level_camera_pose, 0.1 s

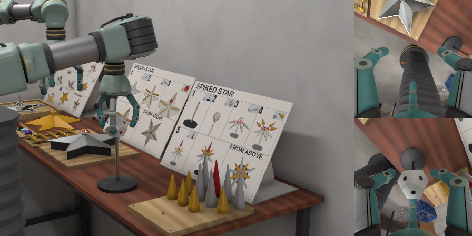R -174 423 1583, 0 100 0, 85 0 -53, 83, tips 0 -49 147, 42 25 147, -43 25 147. L -368 343 1740, 0 100 0, 100 0 0, 113, tips 0 65 146, 56 -32 147, -56 -32 147. Base. Camera 595, 0 25 97, 100 0 0
R456606646500600500585500447083t500500500i500500500m500500500 L408586685500600500600500500113t500500500i500500500m500500500 B500500500

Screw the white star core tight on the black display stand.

R457606646500600500599500510083t500499500 L408586685500600500600500500114
